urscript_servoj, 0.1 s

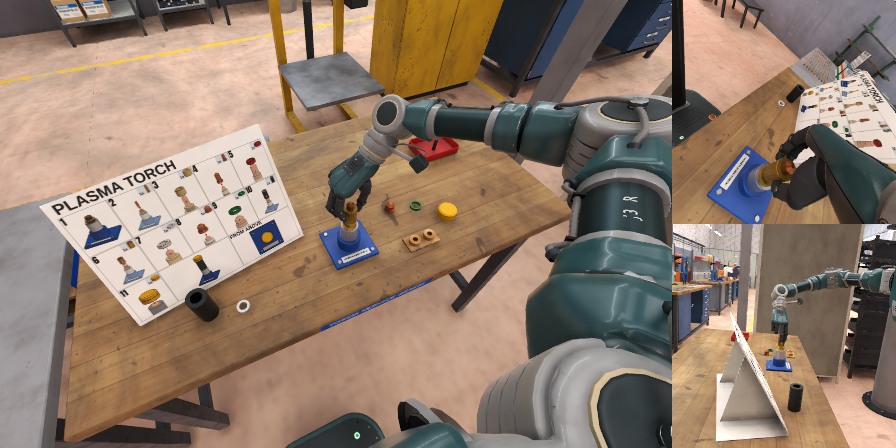R joints 89 60 -107 87 128 -63 -83, 503 -235 138, -1 -1 -100, -9 100 -1, 25, tips 13 26 124, 24 65 125, 6 65 125, -10 41 57, -22 42 51. Torso joints 763. Base. Head -24 53. Camera 122 -35 656, 55 -24 -80, -40 -92 0
servoj([1.5513, 1.0558, -1.8619, 1.5235, 2.2360, -1.1045, -1.4486])
rq_move(189)
set_thumb([0.013, 0.026, 0.124])
set_index([0.024, 0.065, 0.125])
set_middle([0.006, 0.065, 0.125])
set_ring([-0.010, 0.041, 0.057])
set_little([-0.022, 0.042, 0.051])
set_torso([0.763])
set_base([0.000, 0.000, 0.0000])
set_head([-0.4132, 0.9184])

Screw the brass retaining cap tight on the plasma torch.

servoj([1.6104, 1.1776, -1.9541, 1.7188, 2.0740, -0.7679, -0.9616])
rq_move(229)
set_thumb([0.017, 0.042, 0.120])
set_index([0.023, 0.057, 0.123])
set_middle([0.006, 0.057, 0.122])
set_ring([-0.011, 0.043, 0.056])
set_little([-0.021, 0.042, 0.051])
set_torso([0.765])
set_base([0.000, 0.000, -0.0002])
